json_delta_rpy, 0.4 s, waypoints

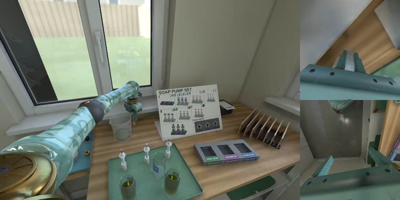R 521 -207 218, 0 0 -100, 35 94 0, 110. L 552 576 86, 1 0 -100, 3 -100 0, 22. Base. Head 43 28. Camera 155 63 566, 64 60 -48, 68 -73 0

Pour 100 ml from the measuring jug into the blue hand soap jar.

{"right": {"position": {"x": -0.3, "y": -0.1, "z": 0.3}}, "left": {"position": {"x": -0.2, "y": 0.3, "z": 58.1}, "rotation": {"roll": 0.1, "pitch": 0.0, "yaw": 0.0}, "grip": 0.00}, "base": {"forward": 0.2, "left": -0.1, "turn_left": 0.0}}
